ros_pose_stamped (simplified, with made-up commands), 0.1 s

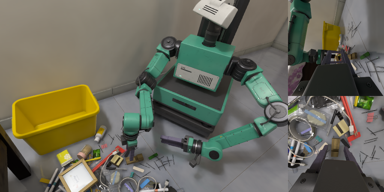R 567 -121 77, 0 0 -100, -65 -76 0, 51. L 450 -5 142, 16 -97 -19, -25 15 -96, 30. Camera 948 112 815, -69 -34 -64, -51 86 9
right_pose: {position: {x: 0.5668, y: -0.1206, z: 0.0770}, orientation: {x: -0.939, y: 0.344, z: 0.000, w: 0.002}}
right_gripper: {position: 0.0514}
left_pose: {position: {x: 0.4501, y: -0.0052, z: 0.1417}, orientation: {x: 0.148, y: -0.758, z: 0.635, w: 0.017}}
left_gripper: {position: 0.0295}

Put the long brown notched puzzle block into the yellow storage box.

right_pose: {position: {x: 0.5674, y: -0.1200, z: 0.0654}, orientation: {x: -0.939, y: 0.344, z: 0.001, w: 0.001}}
right_gripper: {position: 0.0482}
left_pose: {position: {x: 0.4501, y: -0.0054, z: 0.1415}, orientation: {x: 0.148, y: -0.758, z: 0.635, w: 0.018}}
